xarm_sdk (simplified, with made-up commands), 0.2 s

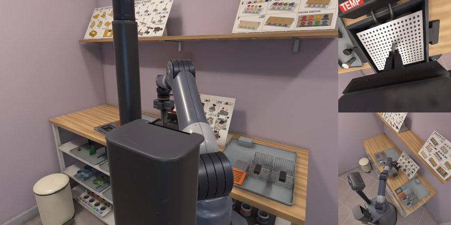R 473 452 171, 2 -1 -100, 7 -100 1, 4. Base. Camera -371 -178 563, 78 55 -31, 58 -82 0
arm.set_servo_cartesian([473.2, 451.7, 170.7, 179.6, -1.3, 4.0])
arm.set_gripper_position(29)
base.move(0.0, 0.0, 0.0)

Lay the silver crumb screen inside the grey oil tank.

arm.set_servo_cartesian([473.0, 451.7, 142.6, 179.6, -1.3, 4.0])
arm.set_gripper_position(0)
base.move(0.1, -0.1, 0.0)
